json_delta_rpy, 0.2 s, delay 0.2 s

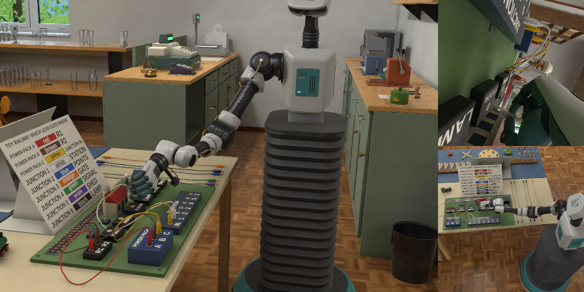R 665 -525 828, 51 -74 -44, 82 57 0, 1, tips 18 35 106, 19 56 108, 7 46 62, -10 43 56, -22 42 50. Base. Camera 2112 39 1416, -95 -18 -26, -19 98 2

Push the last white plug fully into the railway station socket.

{"arm": {"position": {"x": -2.6, "y": 2.7, "z": -1.6}, "grip": 0.00}}
